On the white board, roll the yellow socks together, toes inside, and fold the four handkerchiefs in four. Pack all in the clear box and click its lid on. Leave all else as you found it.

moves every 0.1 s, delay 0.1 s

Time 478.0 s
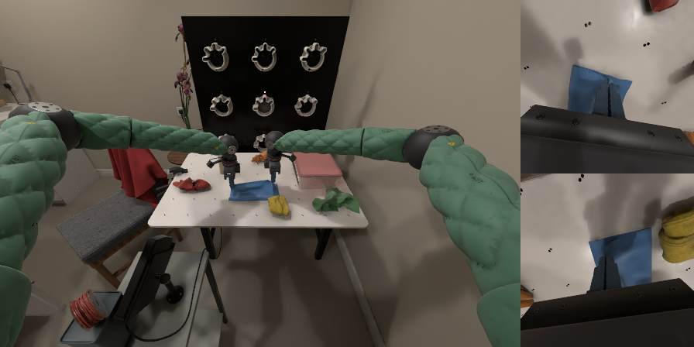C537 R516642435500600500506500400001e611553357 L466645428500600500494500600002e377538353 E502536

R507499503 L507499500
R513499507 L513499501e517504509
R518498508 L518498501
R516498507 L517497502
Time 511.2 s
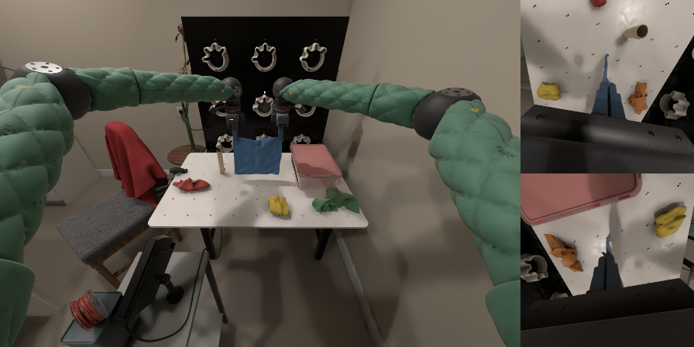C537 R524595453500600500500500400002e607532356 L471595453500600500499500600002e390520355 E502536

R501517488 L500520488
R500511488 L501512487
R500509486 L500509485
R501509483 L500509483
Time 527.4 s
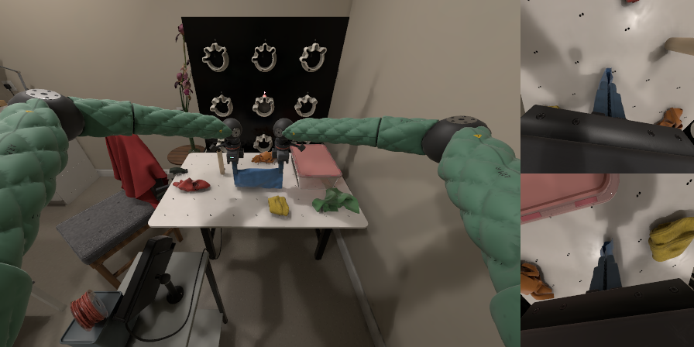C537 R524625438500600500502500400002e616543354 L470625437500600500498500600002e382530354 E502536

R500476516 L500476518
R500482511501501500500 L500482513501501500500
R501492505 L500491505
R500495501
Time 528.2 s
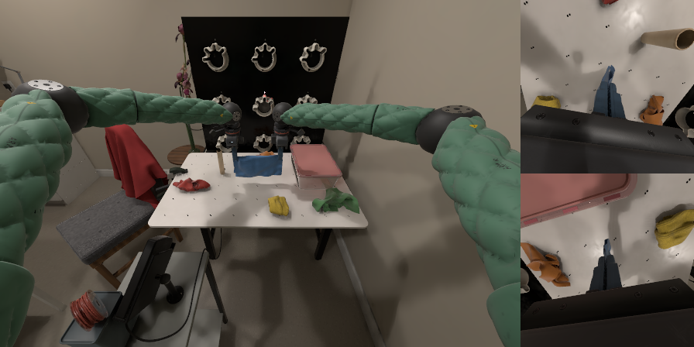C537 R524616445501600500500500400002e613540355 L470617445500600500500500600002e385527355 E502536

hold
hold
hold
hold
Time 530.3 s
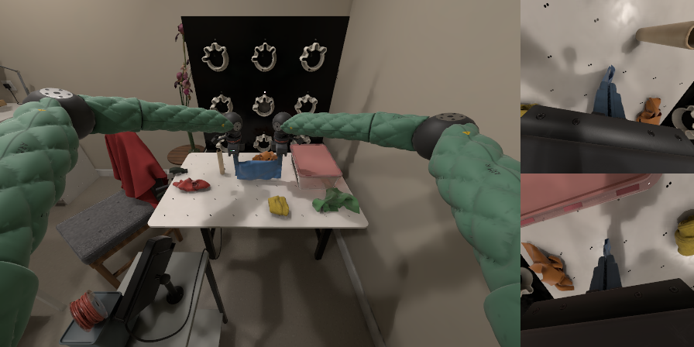C537 R524628447500599510501510401002e615546355 L471628447500599510500490599002e384532355 E502536

R500518481506500500500 L500518481506500500500e496507499
R500518480505500500500 L500518479506500500500
R500518477506500501500 L500518477506500500500
R500519476506500501500 L500519476506500500500
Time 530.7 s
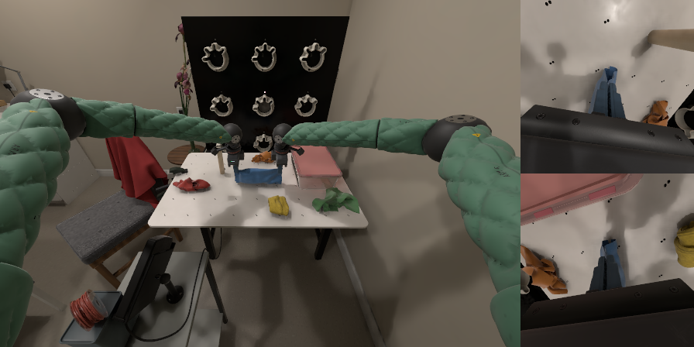C537 R524635440500598518501518402002e621546353 L471635440500598519500481598002e380532353 E502536

R500518475506500500500 L500519475506500500500
R501517476506500500500 L501517476506500500500
R500518476506500500500 L500518476506500500500
R500517477505500500500 L500517477505500500500e494519499
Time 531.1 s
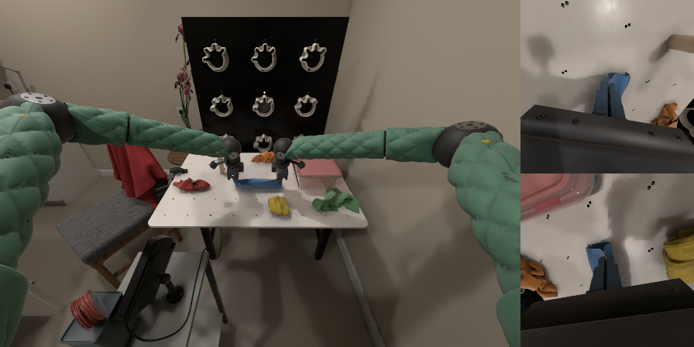C537 R524643431500596527501527404002e626549350 L470644430500596527500473596002e375534351 E502536

R500516477504500500500 L501516478504500500500e489529497
R501513481504500500500 L500513481504500500500e489536497
R500509486504500500500 L499510485504500500500e489533496
R500504492 L500504492e498522500
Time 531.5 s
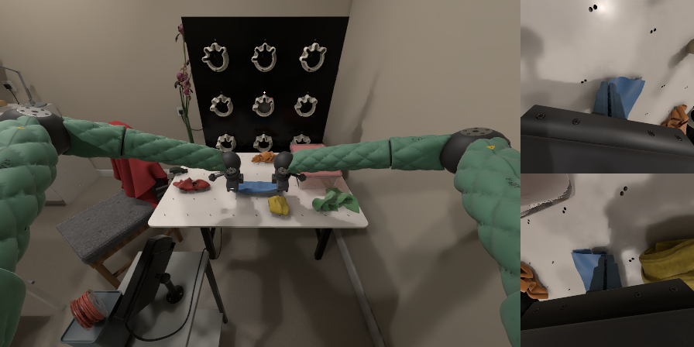C537 R524650423500594533501533406002e629552349 L470650422500594533500467594002e369545349 E502536

Le501512501
hold
hold
hold
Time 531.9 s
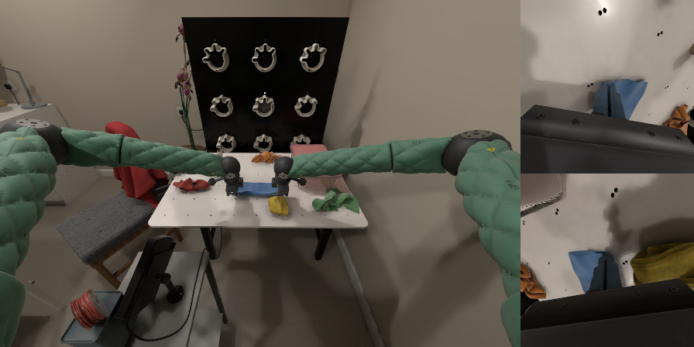C537 R524650422500594534501534406002e629552348 L470650421500594534500466594002e368546348 E502536

hold
hold
R500498496500500500514 L501498496500500500514
R500497492500500500528e497499502 L501497492500500500528
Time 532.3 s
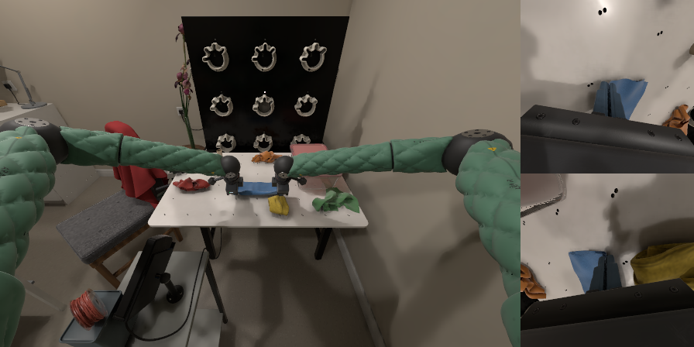C537 R524650421500594534501534406002e629552348 L471650421500594534500466594011e368546348 E502536

R500495490e498498501 L500495490
R501492490 L500492489
R501488492 L500487492
R500485495 L500485495
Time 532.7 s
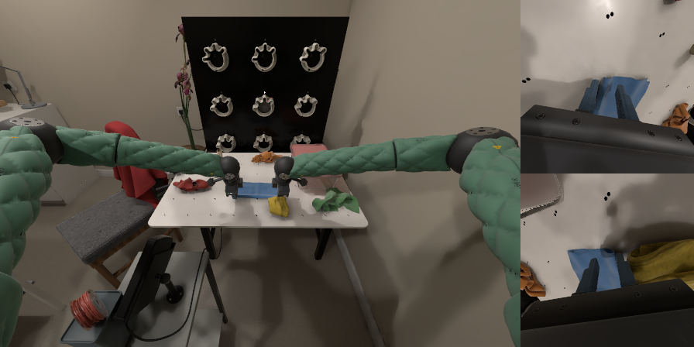C537 R525648418500594534501534406030e631550348 L471648417500594534500466594030e366545347 E502536

R500482498 L500482498
R500482498500499500503 L500482499500501501503
R500485499501494497500 L502486499499507501500
R499488499501488494505 L503489500497513502505e505494503
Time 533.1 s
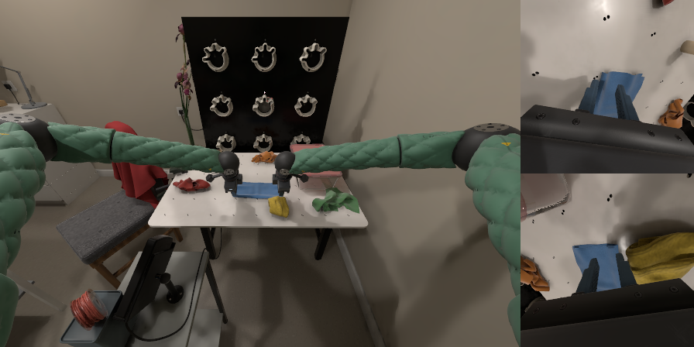C537 R524642418500594535504534406033e632547347 L471642417501594534503466594032e365542346 E502536

R498492499501485493500 L503492502496517502500e507493504
R497493499501483493503 L504492504496518503503e508495505
R496494499501483493500 L505494504496518503500e509501506
R495493500501484493503 L507493506496517502503e511501507
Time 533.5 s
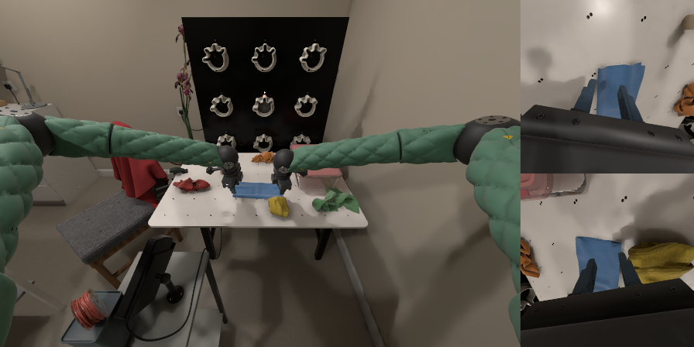C537 R523639418502593536532534411041e630543348 L472640419505596527531473591041e366539347 E502536

R495493500501484493500 L507494507496517502500
R495494499501484493503e488493506 L507494507497517502503
R494494500501484493500 L507494508497518502500
R494495500501484493500 L507495508496518502500
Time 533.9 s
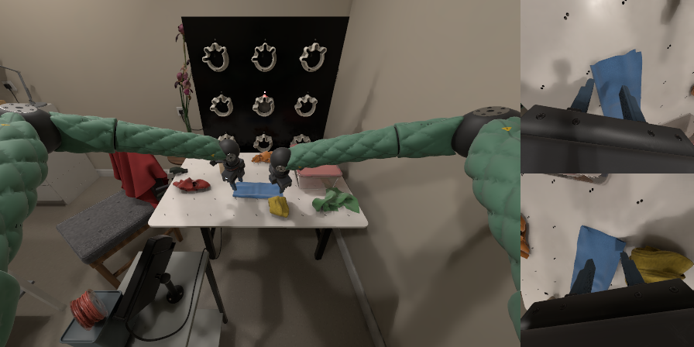C537 R521637418502593538552531420044e626538349 L475638422508597521550478584044e369538348 E502536

R494496500501484493500 L506496508496517503500
R495495500501484493505 L507495509497517503505
R495496499501484493500e490496505 L507496507497518502500
R495496499501484494503e489494505 L506496506496518502503
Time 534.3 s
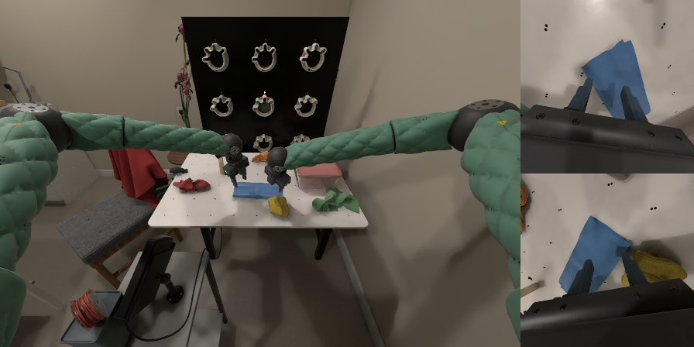C537 R518636418503592540574525437052e624535350 L478637426509599512573485567052e374539351 E502536

R495496500501484494500 L504497505496517502500
R496497500502484493503 L504498504496517502503
R497497500502484493500 L503498502496518503500
R499498499501485493500 L502497501497516503500
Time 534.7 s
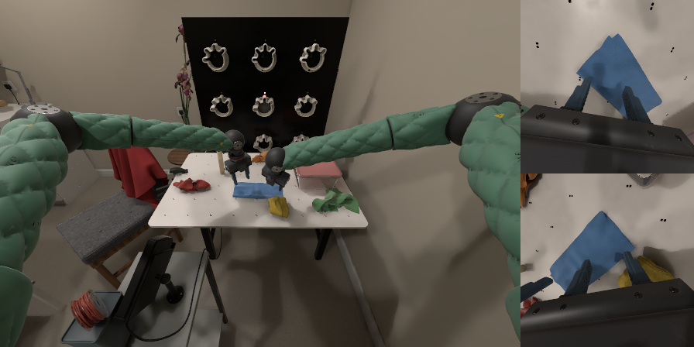C537 R516636418502591542586520454055e621532351 L479637428508600505586491550055e378540353 E502536

R500498499500491496500 L501497500498510501500
L501498499499504500500
hold
hold
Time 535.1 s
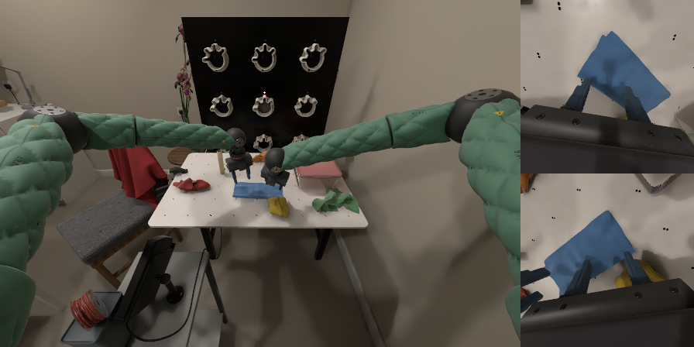C537 R516636418502591542590516461055e621531351 L479636428508600502590492542055e379541354 E502536

R498500498501494497500 L503500502500507501500
R494501497501489495503e487499506 L507502507499514502503
R488503496501487494500 L513504513498518503500
R484504496501487493500 L517505517498518503505
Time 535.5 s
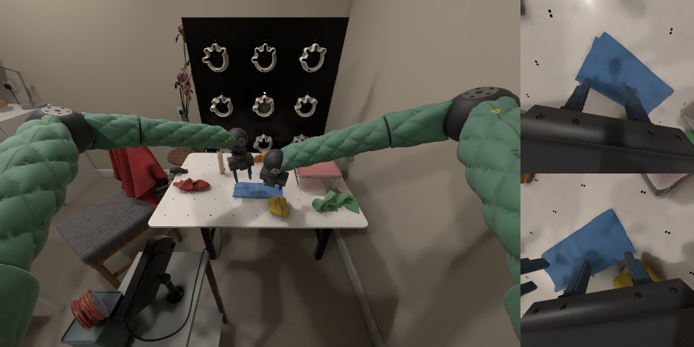C537 R514637418502590543595512472058e618529352 L481637431505600500596495528058e383542357 E502536

R482506496501486493500 L521506518498518503500e542512518
R480506498501487494500 L522506517499517503500
R478506501501490495500 L525506515500514502500
R474506503501493497500e469509513 L527507513500510501500
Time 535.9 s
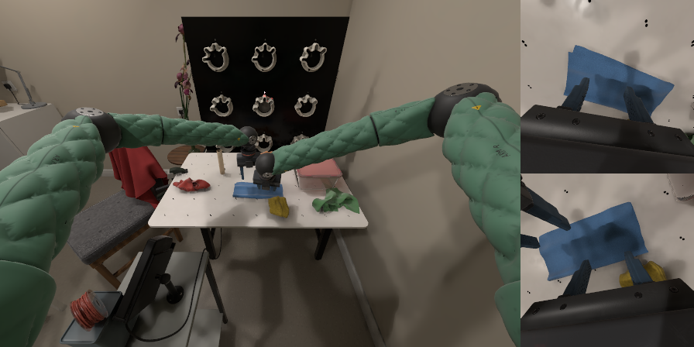C537 R505640417502589545599503489058e609529356 L490640439501600496600499504060e397545362 E502536

R476507504500495498500e470510512 L525508510500507501500
R481508504500496498500 L520509507500506501500
R489512502500497498500 L512512503
R497515500 L505515501
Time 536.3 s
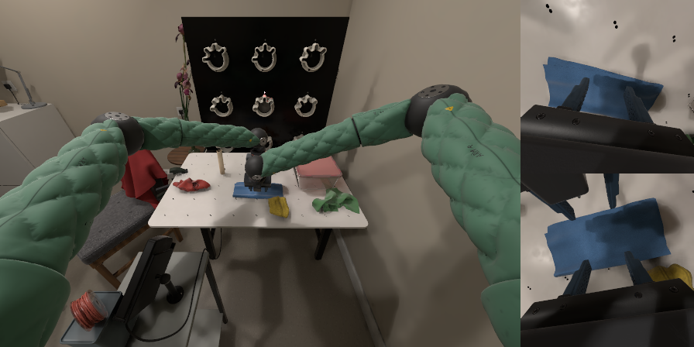C537 R498644419502589545600500495058e600531359 L498645442500600496600500496060e407549365 E502536

R500516498 L501516498500500500500
R500514498 L500514498
R500507499 L499507499
R501502499
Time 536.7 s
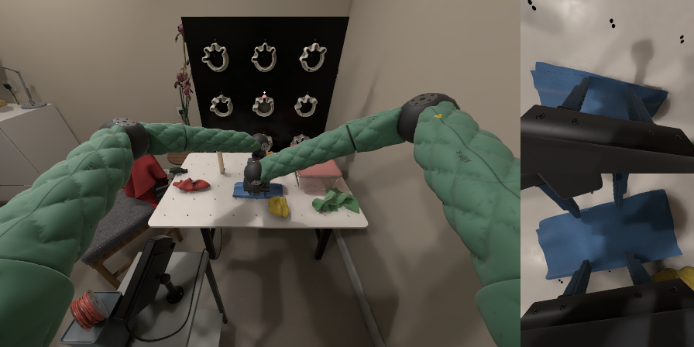C537 R497650419502589545600500495058e599535360 L499651442500600495600500496060e408552365 E502536

hold
hold
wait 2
R500502499 L500502499
R500505499e493509503 L500505499
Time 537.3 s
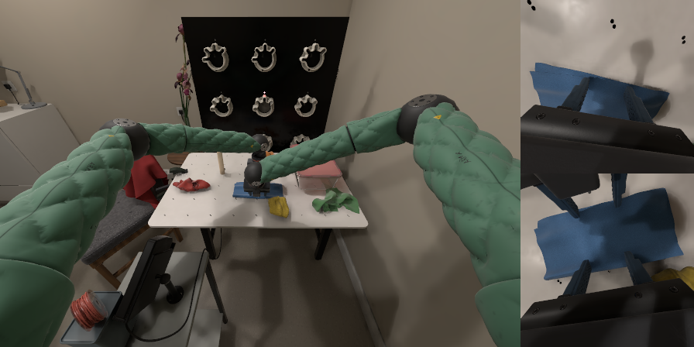C537 R498650419502589545600500495058e599536360 L498651442500600495600500496060e408552365 E502536

R500508499e493509503 L501507499
R500506499 L501507499
R500503499
R501502499500500500503
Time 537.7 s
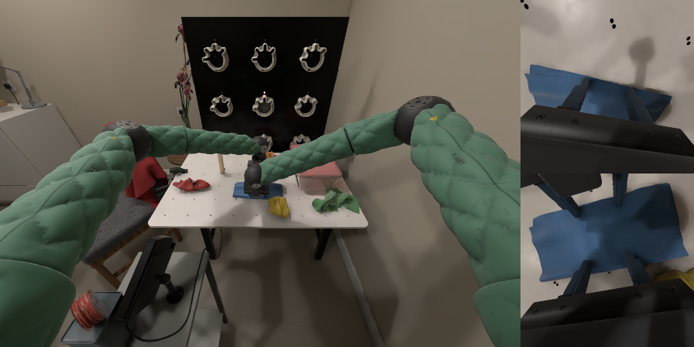C537 R497653419502589545600500495058e598537360 L499654442500600496600500496060e409554366 E502536

R501502499500500500503 L500502499
R501502499500500500494 L500502499500500500494
hold
R500502499500500500490
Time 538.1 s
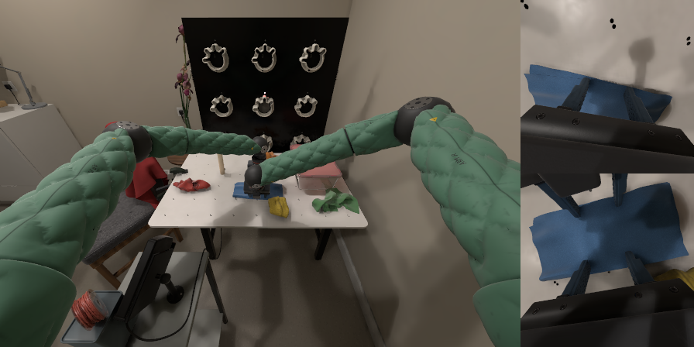C537 R497653420502589546600500495060e599537361 L499654443500600496600500496055e409554366 E502536

hold
R501502500500500500503
hold
hold
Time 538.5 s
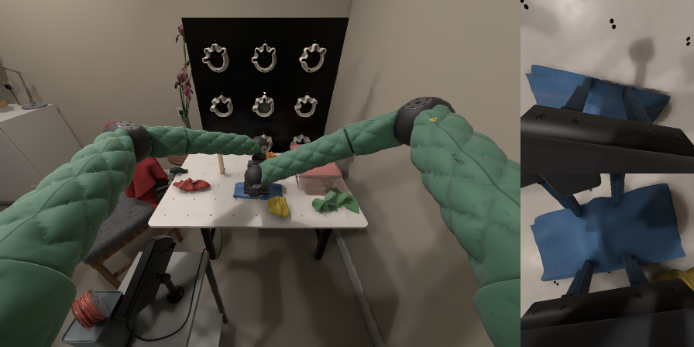C537 R497653420502589546600500495052e599537361 L499654443500600496600500496054e409554366 E502536

R500502499
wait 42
R501502499499500500490 L500502498500500500494
R501502499499500500490
R500502499500500500490
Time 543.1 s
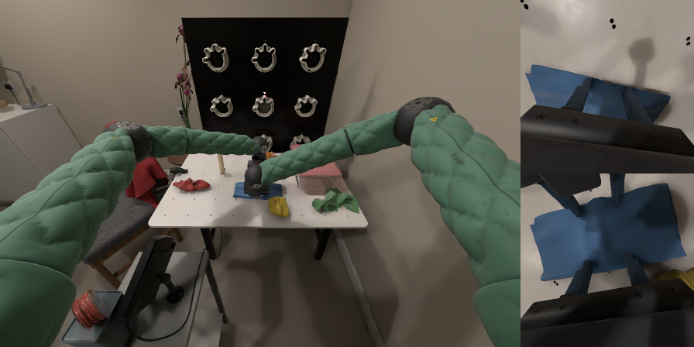C537 R497653420502589545600500495044e599537361 L499654443500600496600500496054e409554366 E502536

R500502499500500500497
R501502499500500500504
hold
L499502498500500500497
